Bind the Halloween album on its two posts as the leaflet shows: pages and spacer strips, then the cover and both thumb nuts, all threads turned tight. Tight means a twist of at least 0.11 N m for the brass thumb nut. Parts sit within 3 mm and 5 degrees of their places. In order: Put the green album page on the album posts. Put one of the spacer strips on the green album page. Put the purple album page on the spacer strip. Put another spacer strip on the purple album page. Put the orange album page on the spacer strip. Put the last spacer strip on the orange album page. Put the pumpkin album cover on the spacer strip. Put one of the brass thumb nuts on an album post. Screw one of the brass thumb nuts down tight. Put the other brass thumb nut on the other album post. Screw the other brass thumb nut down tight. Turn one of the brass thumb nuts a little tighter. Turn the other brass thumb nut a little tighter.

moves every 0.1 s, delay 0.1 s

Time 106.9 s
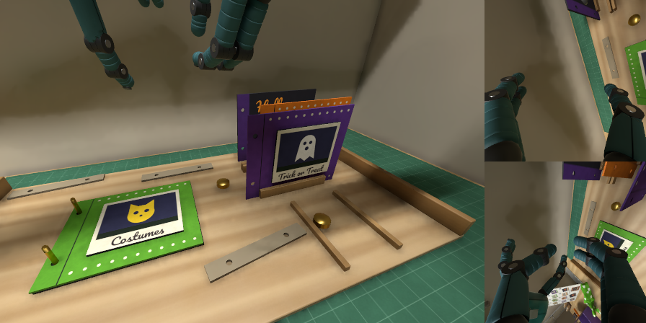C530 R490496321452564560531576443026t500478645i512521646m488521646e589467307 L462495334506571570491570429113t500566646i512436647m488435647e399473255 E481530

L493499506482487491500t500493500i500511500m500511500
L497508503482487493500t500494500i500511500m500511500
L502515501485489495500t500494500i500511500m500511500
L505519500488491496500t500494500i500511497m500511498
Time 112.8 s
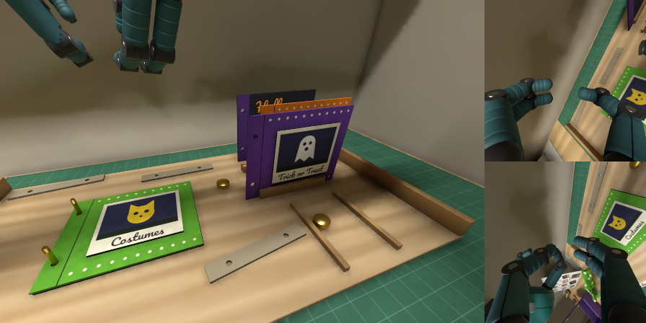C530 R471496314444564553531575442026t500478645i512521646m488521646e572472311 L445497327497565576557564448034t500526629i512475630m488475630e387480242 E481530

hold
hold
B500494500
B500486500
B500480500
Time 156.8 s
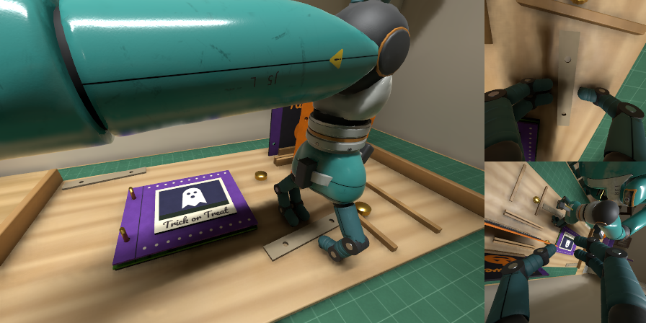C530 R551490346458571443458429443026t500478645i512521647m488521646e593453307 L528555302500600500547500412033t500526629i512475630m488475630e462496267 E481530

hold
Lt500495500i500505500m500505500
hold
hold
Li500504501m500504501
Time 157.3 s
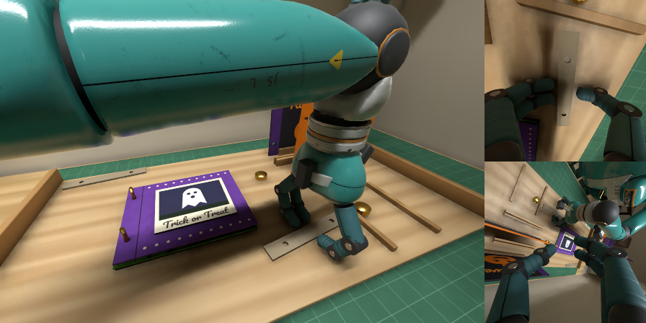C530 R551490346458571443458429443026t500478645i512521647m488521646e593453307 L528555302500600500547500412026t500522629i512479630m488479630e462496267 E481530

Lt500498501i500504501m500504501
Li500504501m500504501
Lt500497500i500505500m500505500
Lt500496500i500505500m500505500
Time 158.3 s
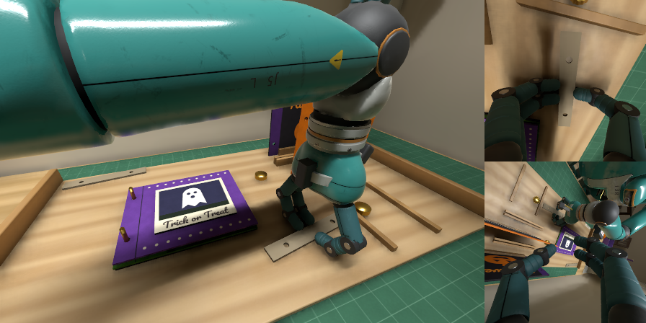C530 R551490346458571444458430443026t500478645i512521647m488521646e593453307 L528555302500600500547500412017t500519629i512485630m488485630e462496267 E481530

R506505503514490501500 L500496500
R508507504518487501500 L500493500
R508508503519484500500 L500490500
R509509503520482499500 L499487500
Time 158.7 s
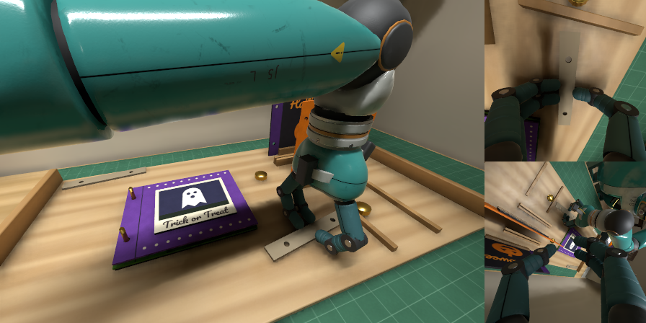C530 R554493347466582454469444423026t500478645i512521647m488521646e599451304 L528553302500600500547500412016t500519629i512485630m488486630e462495267 E481530

R509509504520482499500 L500486500
R509510504518482498500 L500486500
R508510504517481496500 L500490500
R508509504517481496500 L500495500
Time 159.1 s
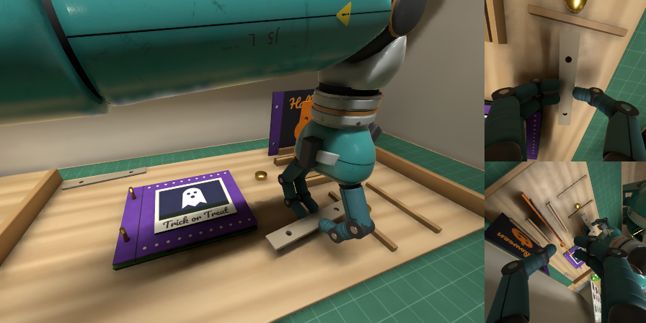C530 R558497349480594472493470405026t500478645i512521647m488521646e605449300 L528547302500600500547500412016t500519629i512485630m488486630e461492269 E481530

R508509504516481495500
R509510503515480494500
R508509503514482494500
R506507503511485494500
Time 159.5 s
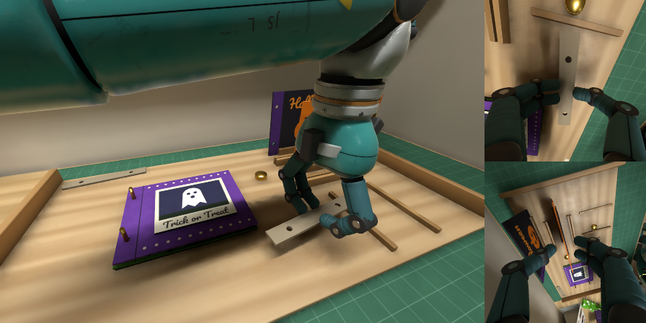C530 R562501352494599492520493402026t500478645i512521647m488521646e610447296 L528546302500600500547500412016t500519629i512485630m488486630e461492269 E481530

R504505502507490495500
hold
hold
hold
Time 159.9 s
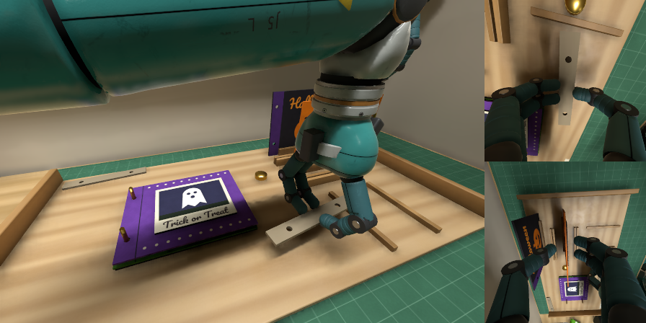C530 R564503353500600500532500405026t500478645i512521647m488521646e611447296 L528546302500600500547500412016t500519629i512485630m488486630e461492269 E481530

hold
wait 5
B496499500
B487499500
B478500500
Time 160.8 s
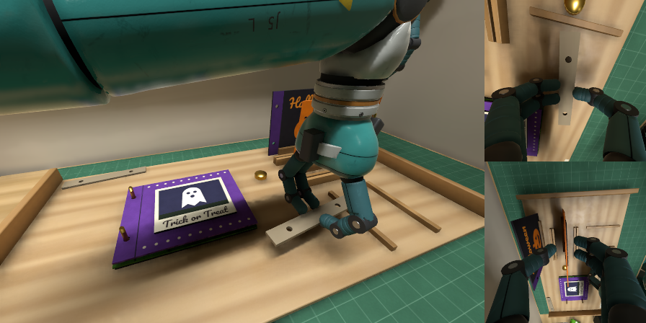C530 R565503351500600500531499405026t500478645i512521647m488521646e612447294 L529546300500600500547500412016t500519629i512485630m488486630e462492267 E481530

B479500500
L500499498
hold
hold
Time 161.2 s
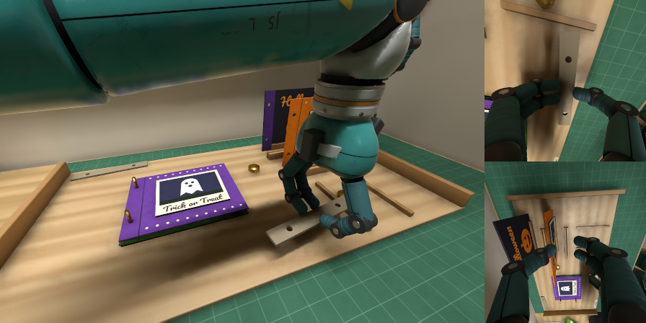C529 R560508353500600500532500405026t500478645i512521647m488521646e608453297 L524551302500600500547501412016t500519629i512485630m488486630e457498270 E481530

hold
hold
R501498497
hold
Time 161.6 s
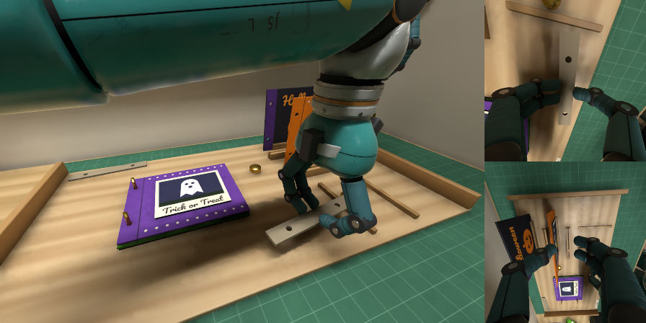C530 R562507352500600500531500405026t500478645i512521647m488521646e609451295 L525550301500600500547500412016t500519629i512485630m488486630e458496268 E481530

hold
hold
hold
L487498502500494500500
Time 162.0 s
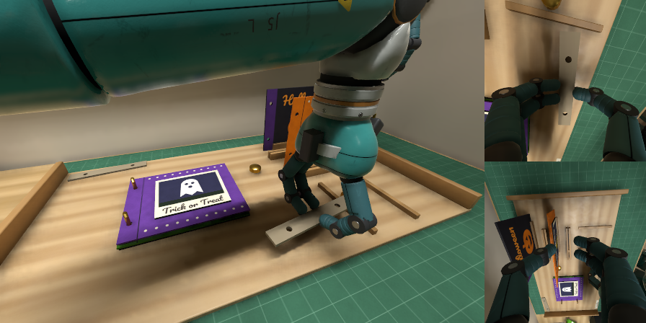C530 R562507352500600500531500405026t500478645i512521647m488521646e609451295 L525550301500600500547500412016t500519629i512485630m488486630e458496268 E481530

L473497504500488500500
L461495506500483500500
L454494507500479500500
L450494508500477500500
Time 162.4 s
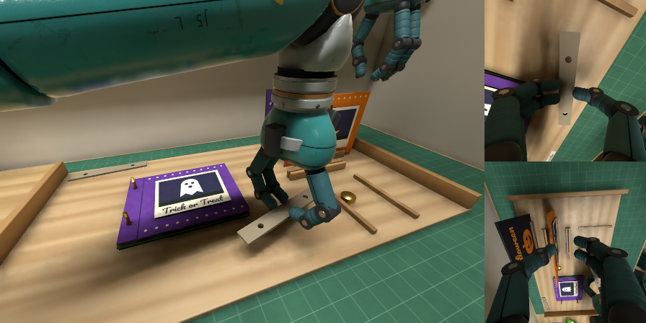C530 R561507352500600500531500405026t500478645i512521647m488521646e609451295 L509548304500600501567500426016t500519629i512485630m488486630e444498268 E481530

L450494507499476500500e458496496
L451493507499475500500
L451493508500474501500e461492493
L451494508500472501500e462490492
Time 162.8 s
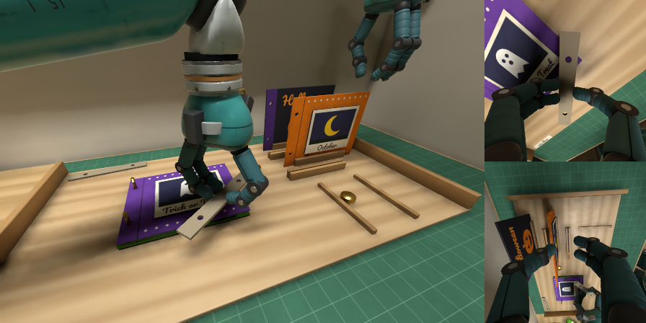C530 R562507352500600500531500405026t500478645i512521647m488521646e609451295 L488545307500600500590500457016t500519629i512485630m488486630e426496266 E481530

L450494509500471500500
L450496509500472500500
L451499509499473500500
L451501510500473500500
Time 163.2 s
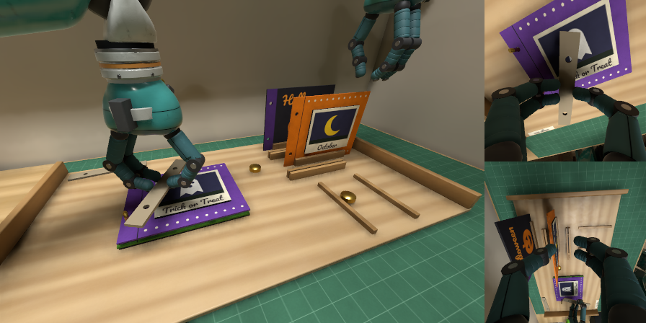C530 R562507352500600500531500405026t500478645i512521647m488521646e609451295 L465543311500600500600500499016t500519629i512485630m488486630e412494260 E481530

L453503510500474501500
L459504509500479501500
L469503507500484500500
L483502504500491500500
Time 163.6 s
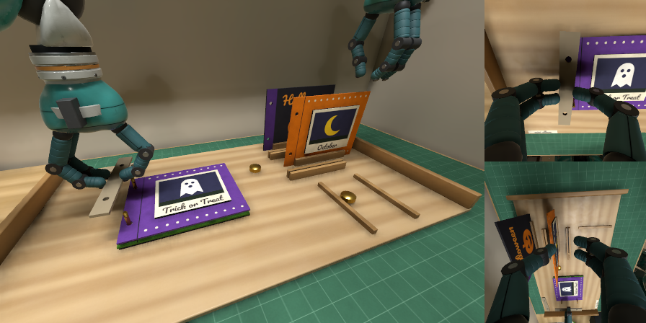C530 R562507352500600500531500405026t500478645i512521647m488521646e609451295 L447545315500600500595500532016t500519629i512485630m488486630e404494255 E481530

hold
L500500500t500496498i500502500m500504498
hold
hold
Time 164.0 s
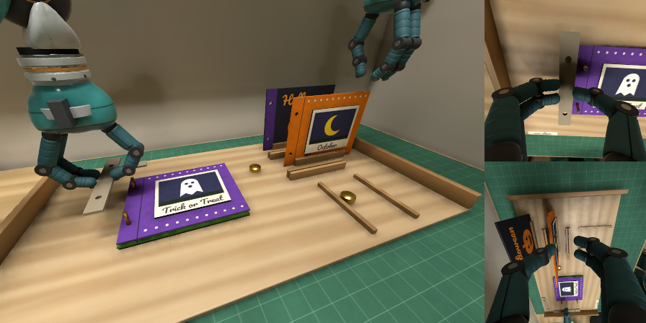C530 R562507352500600500531500405026t500478645i512521647m488521646e609451295 L446545316500600500594500534016t500519629i512485630m488486630e403494255 E481530

hold
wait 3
L512503498500500501500
L522505496
L521507497
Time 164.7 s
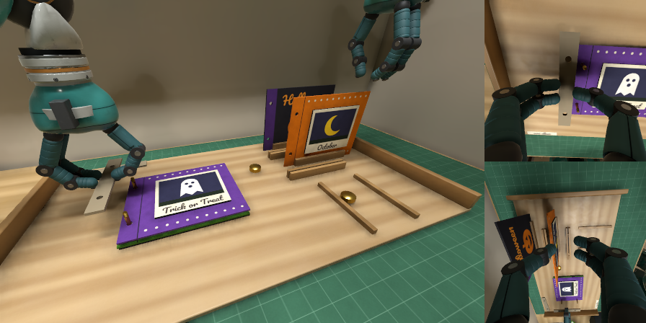C530 R561507352500600500531500405026t500478645i512521647m488521646e609451295 L450546315499600500594501534016t500519629i512485631m488486630e406495256 E481530

L513508498500500501500
L506505499
hold
L500500500
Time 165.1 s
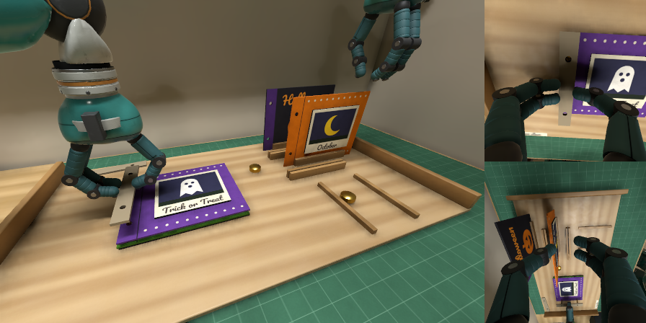C530 R561507352500600500531500405026t500478645i512521647m488521646e609451295 L454548314498600500594502534016t500519629i512485631m488486630e408496257 E481530

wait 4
L499500500
hold
hold
hold
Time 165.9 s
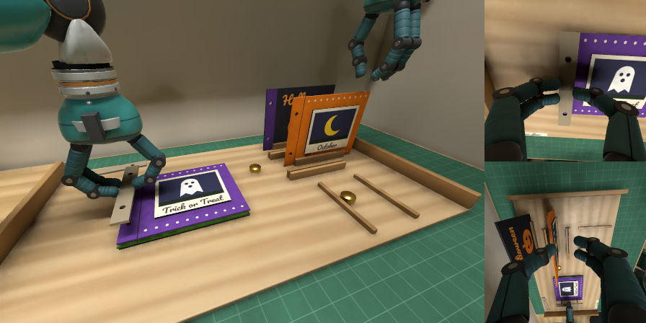C530 R562507352500600500531500405026t500478645i512521647m488521646e609451295 L454548314498600500594502534016t500519629i512485631m488486630e408496257 E481530

L500502500501501500500
L501503500
L501504500
L500504500
L500504500
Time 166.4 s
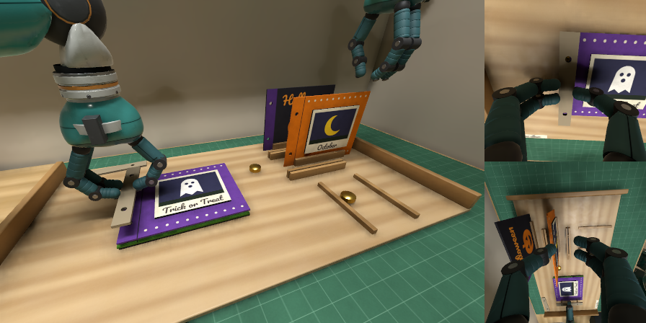C530 R562507352500600500531500405026t500478645i512521647m488521646e609451295 L455549314498600501594501533016t500519629i512485631m488486630e408497257 E481530

L500504500
hold
hold
L500500500
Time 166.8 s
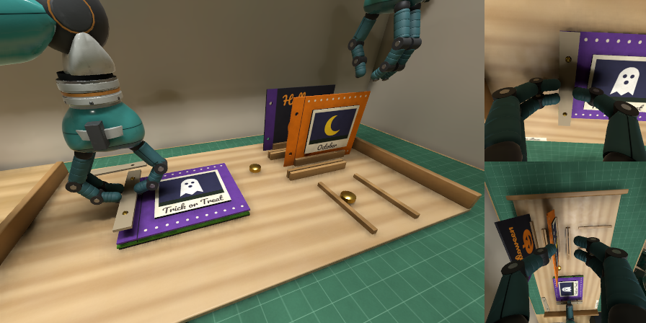C530 R562507352500600500531500405026t500478645i512521647m488521646e609451295 L455551314498600501594501533016t500519629i512485631m488486630e408497257 E481530

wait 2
R496501513
R492501524
R494501518
hold
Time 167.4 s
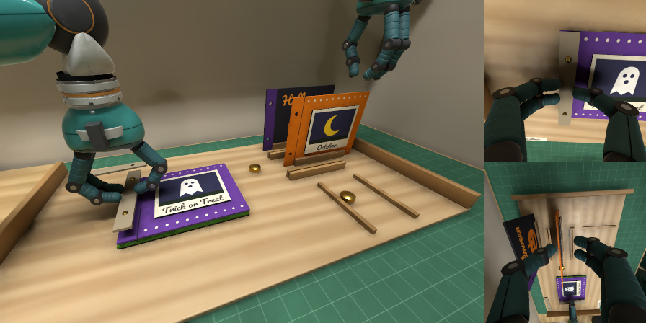C530 R559507358500600500531500405026t500478645i512521647m488521646e603453299 L454551314498600501594501533016t500519629i512485631m488486630e408497257 E481530

R501499500
hold
hold
hold
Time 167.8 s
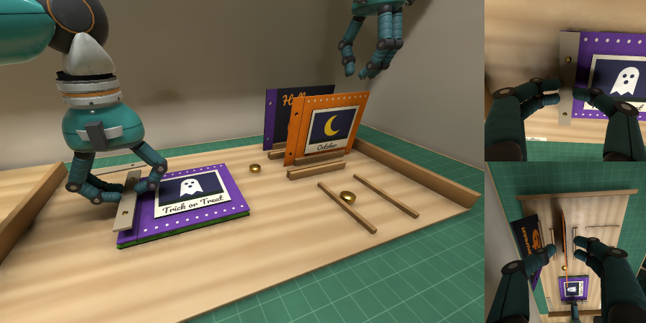C530 R560507359500600500531500405026t500478645i512521647m488521646e603453299 L454551314498600501594501533016t500519629i512485631m488486630e408497257 E481530

hold
R500500500
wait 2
L500504500
L500508500
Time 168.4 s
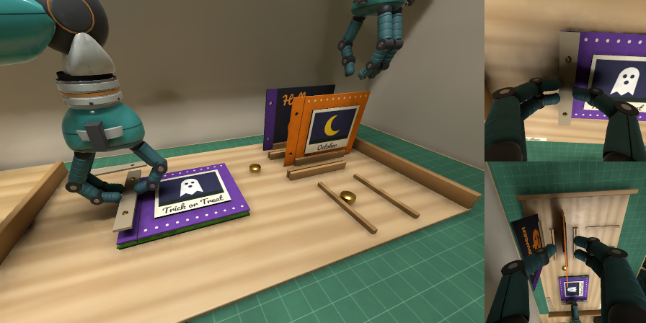C530 R560507359500600500531500405026t500478645i512521647m488521646e603453299 L454551314498600501594501533016t500519629i512485631m488486630e408497256 E481530

L500509500
L500508500
L500505500
hold
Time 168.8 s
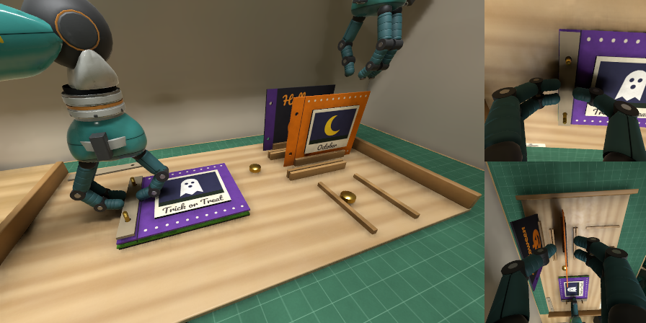C530 R559507359500600500531500405026t500478645i512521647m488521646e603453299 L454555314498600501594501533016t500519629i512485631m488486630e408499256 E481530

hold
Lt500497498m500502499
Lt500499500i500501500m500501500
Lt500501500i500499500m500499500
Lt500503500i500498500m500498500
